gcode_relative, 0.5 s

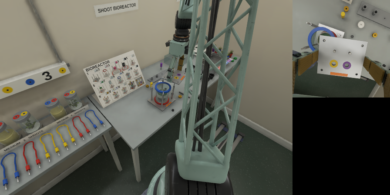R 486 -511 208, -1 0 -100, 25 -97 -1, 149. Base. Camera 41 154 738, 54 -48 -69, -67 -74 0

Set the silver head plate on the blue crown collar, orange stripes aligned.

G91 G1 X-3.4 Y80.1 Z-6.9 A-1.5 B-0.9 C-9.5 S141.5
